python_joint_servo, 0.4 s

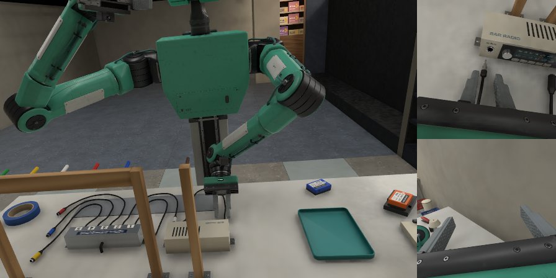R joints 74 49 -22 133 -114 70 28, 503 -175 646, 79 61 -7, 61 -77 16, 110. L joints 85 -1 -140 118 -163 91 142, 451 1 23, 79 -8 -60, -10 -99 0, 26. Torso joints 682. Camera 1217 -36 589, -93 2 -37, 6 99 -9
right.servo_j([1.293, 0.857, -0.378, 2.314, -1.982, 1.225, 0.482])
right.gripper.move(0.110)
left.servo_j([1.479, -0.012, -2.442, 2.068, -2.852, 1.582, 2.480])
left.gripper.move(0.026)
torso.move(0.682)

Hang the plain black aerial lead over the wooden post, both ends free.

right.servo_j([1.285, 0.860, -0.376, 2.318, -1.985, 1.221, 0.482])
left.servo_j([1.586, 0.032, -2.414, 2.186, -2.788, 1.418, 2.368])
left.gripper.move(0.029)
torso.move(0.684)
